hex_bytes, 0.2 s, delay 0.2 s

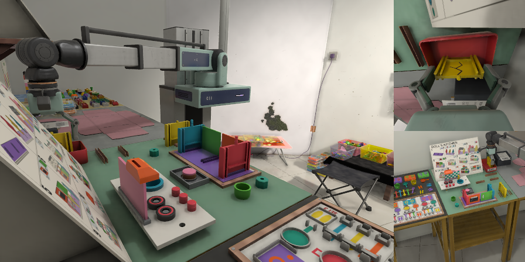R -382 213 601, 0 100 0, -85 0 -53, 96. Camera 269, 0 28 96, 100 -1 0

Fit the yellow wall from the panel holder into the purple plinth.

80D7AA692800800800000
